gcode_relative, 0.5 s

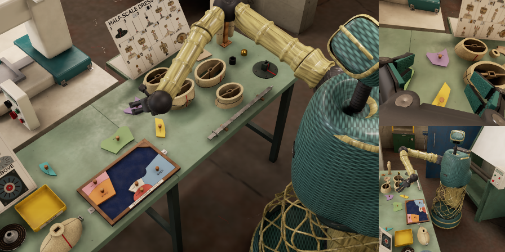R 796 -195 899, 44 -58 -68, -80 -60 -1, 112. Camera 385 977 2176, 13 -64 -76, -99 -17 -2

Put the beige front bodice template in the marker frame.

G91 G1 X-37.2 Y-133.5 Z1.6 A-1.1 B-0.6 C-12.2 S112.0
